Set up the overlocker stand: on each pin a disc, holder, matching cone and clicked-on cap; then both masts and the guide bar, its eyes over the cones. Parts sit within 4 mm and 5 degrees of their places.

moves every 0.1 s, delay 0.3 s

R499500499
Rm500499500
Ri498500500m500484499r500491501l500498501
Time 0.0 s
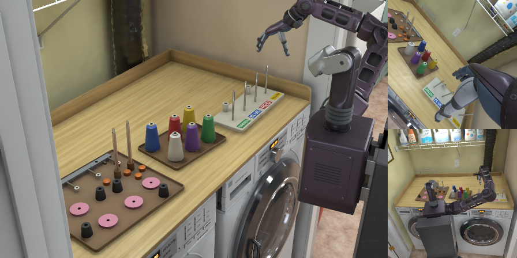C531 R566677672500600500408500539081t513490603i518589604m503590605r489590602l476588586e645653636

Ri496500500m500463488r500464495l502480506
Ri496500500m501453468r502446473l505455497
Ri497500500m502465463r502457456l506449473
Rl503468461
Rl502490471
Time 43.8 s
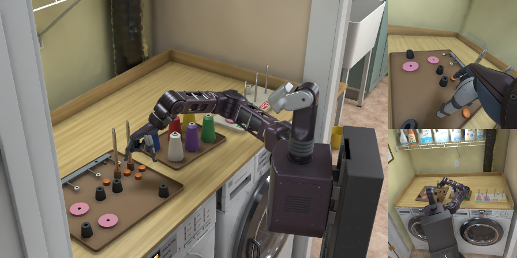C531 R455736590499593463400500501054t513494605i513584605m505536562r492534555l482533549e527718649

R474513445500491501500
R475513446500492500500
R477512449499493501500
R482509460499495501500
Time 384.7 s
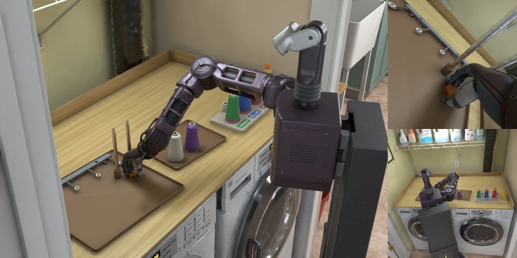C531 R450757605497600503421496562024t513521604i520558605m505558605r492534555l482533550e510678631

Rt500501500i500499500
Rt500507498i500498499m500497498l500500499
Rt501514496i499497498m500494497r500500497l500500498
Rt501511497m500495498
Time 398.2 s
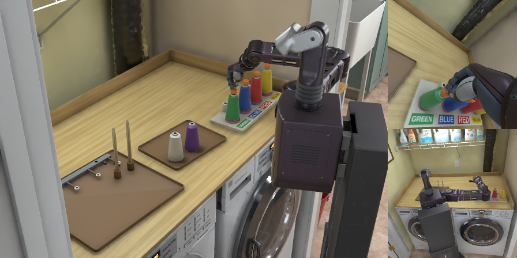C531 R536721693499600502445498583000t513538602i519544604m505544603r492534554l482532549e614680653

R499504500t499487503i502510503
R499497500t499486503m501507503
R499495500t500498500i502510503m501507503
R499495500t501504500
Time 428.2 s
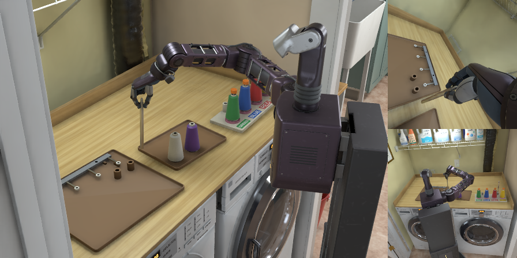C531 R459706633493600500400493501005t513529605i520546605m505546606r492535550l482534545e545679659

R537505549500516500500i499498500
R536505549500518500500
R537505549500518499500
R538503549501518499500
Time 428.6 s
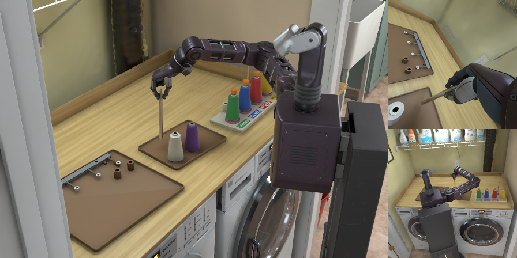C531 R473708652494600501401494513005t513529605i520546605m505546606r492535550l482534545e563679664

R540501547501516499500
R541498546501515500500
R543495544500515500500
R544493543500517500500
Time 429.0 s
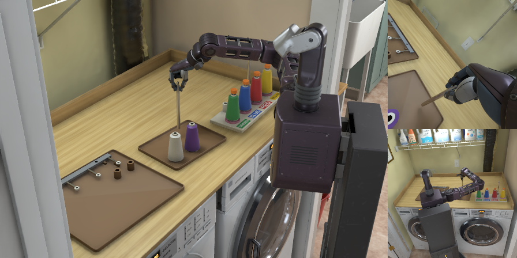C531 R489710673494600502408494538005t513529605i520547606m505546606r492535551l482534545e581678664

R545492540500519500500e528499494
R545490538500520500500
R546488536500521500500
R544487534500520499500t499506498
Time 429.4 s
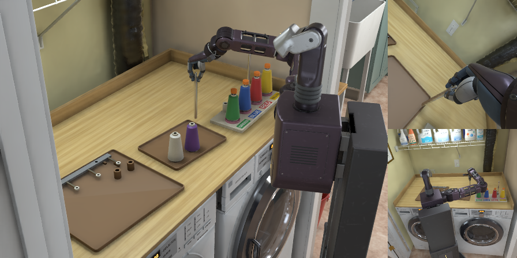C531 R505708690495600503417494556005t512529605i520547606m505546606r492535551l482534545e593676662

R542487532501518499500
R534491526501514499500i500497499r500500499
R524497518501510500500t499507498
R512501509500506500500
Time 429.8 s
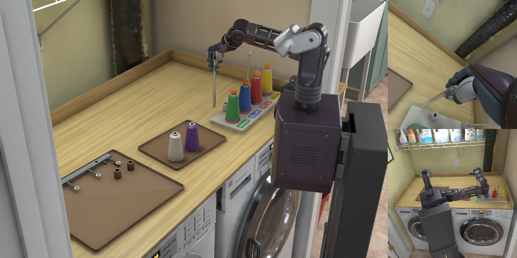C531 R522704704496600504435494575005t512529605i520547606m505546606r492535551l482534545e601676659

R504502503i499497499
Rt500507498
hold
hold
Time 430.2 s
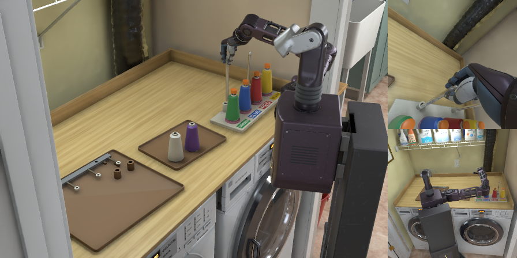C531 R530703711496600505444494583005t512529604i520546605m505546606r492535550l482534545e604675658

hold
hold
R497499499
hold
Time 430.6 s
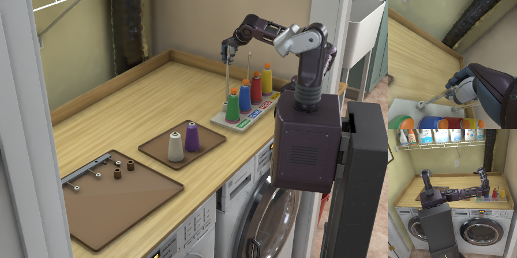C531 R530703711497600505444494583005t512529604i520546605m505546606r492535550l482534545e604675658

hold
hold
hold
hold
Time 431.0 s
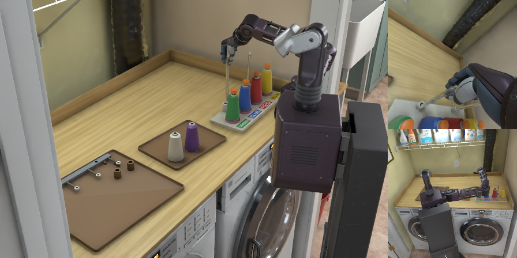C531 R530703711497600505444494583005t512529604i520546605m505546606r492535550l482534545e603675659

hold
hold
hold
hold
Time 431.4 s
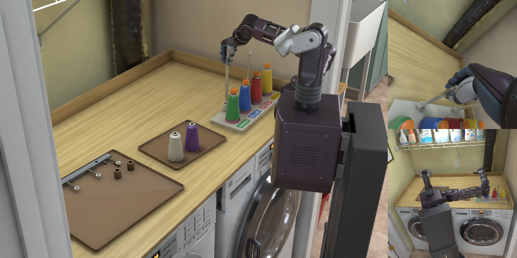C531 R530703711496600505444494583005t512529604i520546605m505546606r492535550l482534545e603675659

R499501501
R498503503
R498505503
R498506501
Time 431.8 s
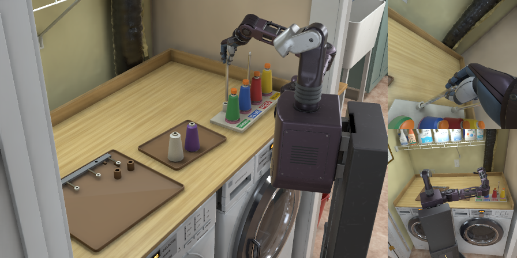C531 R530703711496600505444494583005t512529604i520546605m505546606r492535550l482534545e603675659

R499505499
hold
hold
hold
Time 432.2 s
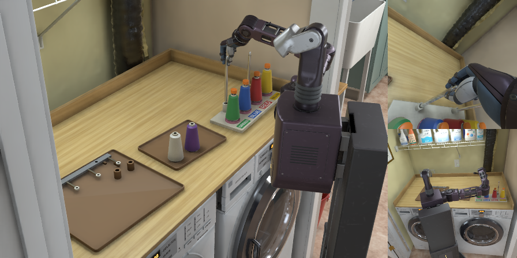C531 R529705712497600505444494583005t512529604i520546605m505546606r492535550l482534545e603676659

Rt501507498m500495498
hold
hold
hold
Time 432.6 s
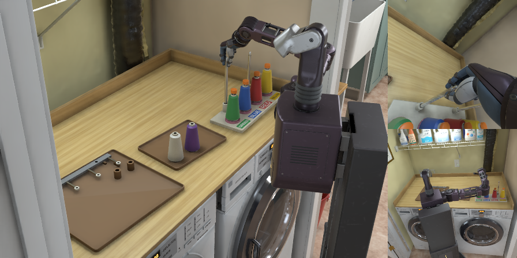C531 R529706712496600505444494583005t512529604i520546605m505546606r492535550l482534545e603675659

hold
hold
R499500498
R499503498
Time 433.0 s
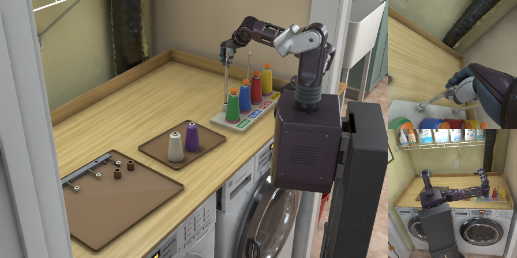C531 R529706712496600505444494583005t512529605i520546605m505546606r492535550l482534545e603675659

R499506498
R500509496502500500500
R501511494503500501500
R501514494503500501500
R501516496
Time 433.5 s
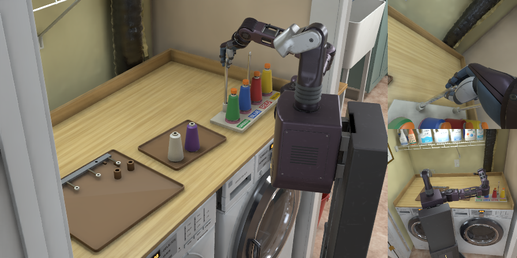C531 R529708712496600506444493583005t512529605i520546605m505546606r492535550l482534545e603675659

R500515498
R499513499
R499507499
hold
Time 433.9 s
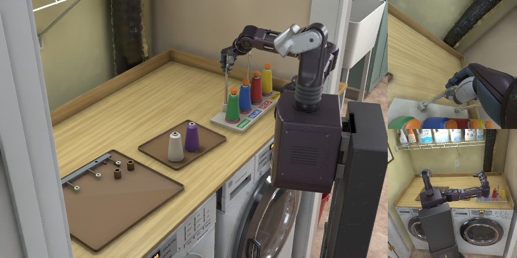C531 R530714711495600508445491583005t512529605i520546605m505546606r492535550l482534545e606675658

hold
Rt500505499m500497499
Rt500502500i500499500m500499500
Rt500499500i500501500m500501500
Rt500497500i500503500m500503500
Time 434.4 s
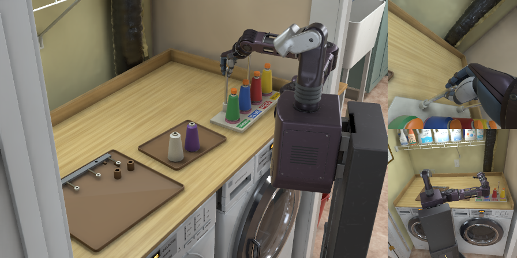C531 R530716711496600508444491583005t512529605i520546605m505546606r492535550l482534545e606675658

Rt500495500i500505500m500505500
Rt500490500i500512500m500513499r500500502l500500501
Rt500495500i500509500m500509499
hold
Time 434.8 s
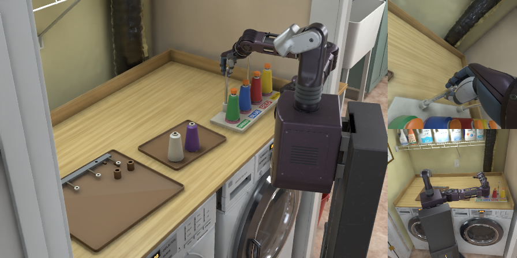C531 R530715711496600508445491583009t512526605i520548606m505548606r492535550l482534545e606675658

Rr500500502l500500501
Rl500500501
R499498498l500500501
R499490498r500500502l500500501e499505501
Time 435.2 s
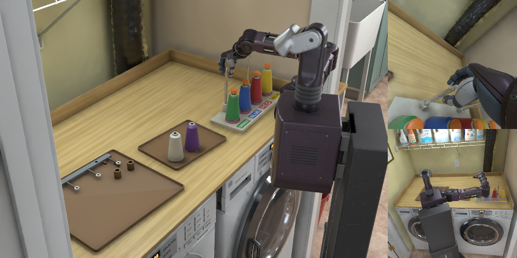C531 R530715711495600508445491583025t512520605i520558606m505558605r492535552l482534546e606675658

R499479499l500500501e498504501
R499468499l500500501
R500463499r500499501l501499502
R499469498
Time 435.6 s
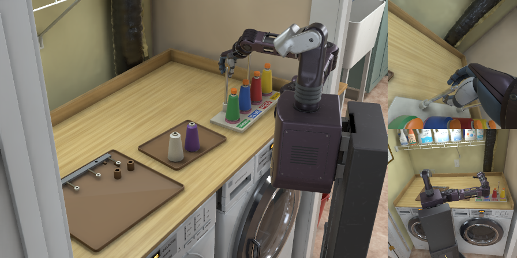C531 R530714711495600508445491583025t512520605i520558606m505558605r492535554l482534547e606676658

R499480499
R499492499
hold
hold
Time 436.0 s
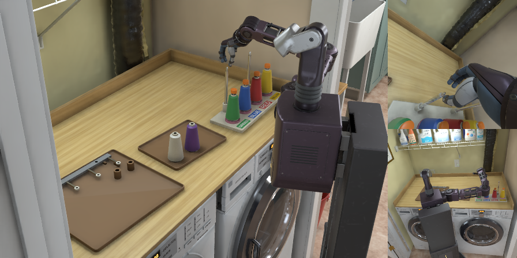C531 R530701711495600508444491583025t512520605i520558606m505558605r492534556l482533550e604676658

hold
B500501500
B503507501
B509520503
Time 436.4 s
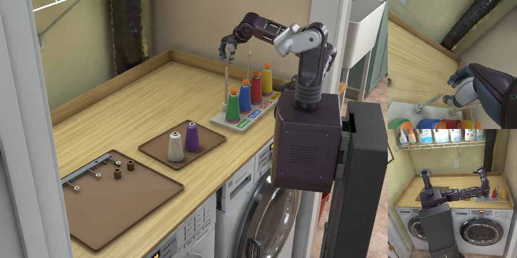C531 R530700711495600508444491583025t512520605i520558606m505558605r492534556l483533550e604676659

B515534506
B519546508
B522553509
B524557509
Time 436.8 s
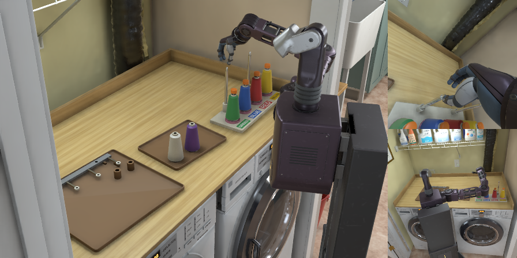C531 R525701705495600507444491582025t512520605i520558606m505558605r492534556l483533550e599676652

B524555509
B521549508
B517539507
B511526504
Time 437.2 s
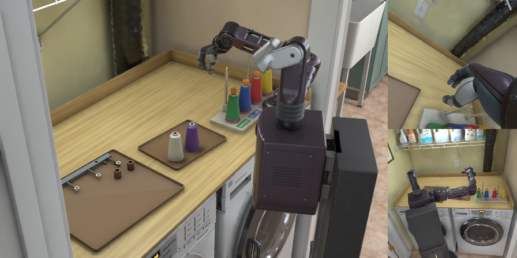C531 R506700681495600508442491581025t512520605i520558606m505558605r492534556l483533550e583676632

B505512502
hold
hold
hold
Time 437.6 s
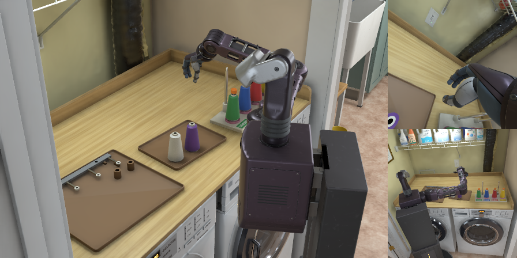C531 R497700669495600508441491580025t512520605i520558606m505558605r492534556l483533550e574676622

hold
hold
hold
hold
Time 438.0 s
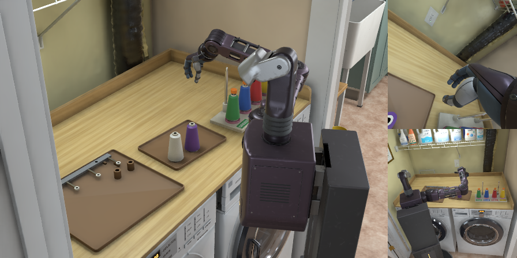C531 R498701670495600508441491580025t512520605i520558606m505558605r492534556l483533550e574676621

hold
R491503493t500501500m500499500
R481507486500499500500
R468513477500498499500
